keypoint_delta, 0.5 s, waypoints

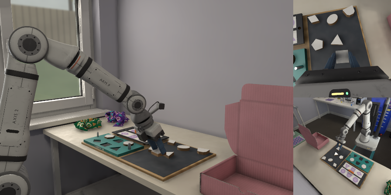R 41 354 956, 39 87 29, 61 -1 -79, 40. Camera 417, 0 16 99, 100 1 0

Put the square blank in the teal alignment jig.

R348483614498500500496500514
